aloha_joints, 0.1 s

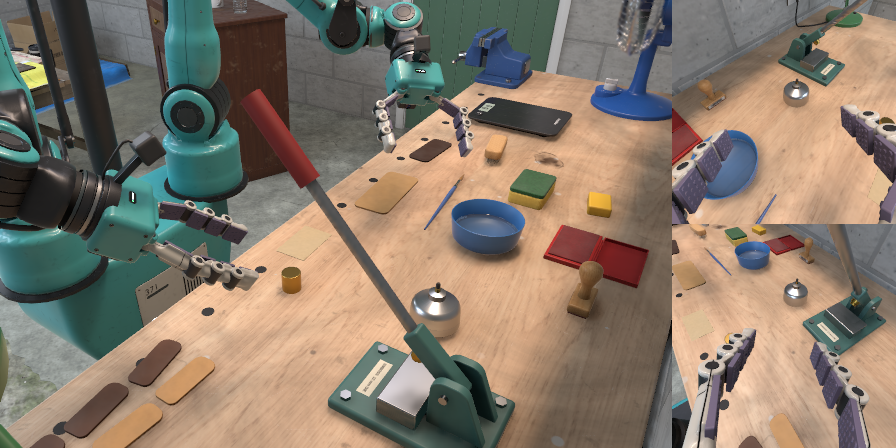R joints 30 -6 126 55 86 104, 437 -168 167, 47 68 -57, 74 -65 -15, 66. L joints 28 4 127 58 79 108, 513 195 173, 56 -64 -52, -68 -72 16, 116. Torso joints 86. Camera 830 -560 554, -46 71 -54, 84 54 0
[0.491, 0.069, 2.221, 1.009, 1.382, 1.878, 1.00, 0.516, -0.105, 2.196, 0.966, 1.493, 1.812, 0.57, 0.086]

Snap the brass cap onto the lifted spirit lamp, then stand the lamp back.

[0.293, 0.035, 2.288, 0.921, 1.163, 1.958, 1.00, 0.426, -0.220, 2.278, 0.923, 1.388, 1.805, 0.57, 0.086]
